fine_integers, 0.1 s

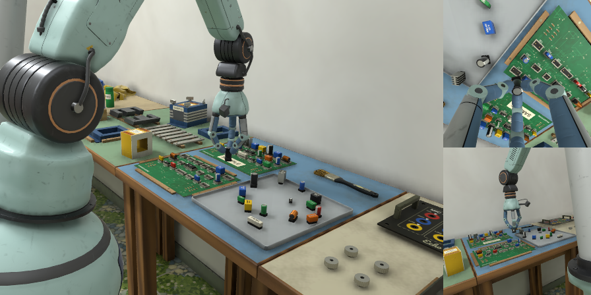R 395 188 90, -1 -1 -100, -33 94 0, 13, tips 0 -14 146, 13 8 146, -12 7 146. Base. Camera -108 -641 411, 48 82 -31, 87 -49 3
39526,18760,9034,5216,-30850,48,1323,0,-1436,14595,1290,782,14605,-1239,731,14624,0,0,0

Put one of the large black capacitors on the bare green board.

39150,21932,8827,9645,-29786,-18,22,0,-617,14199,314,214,14089,-267,103,14073,3,1,0
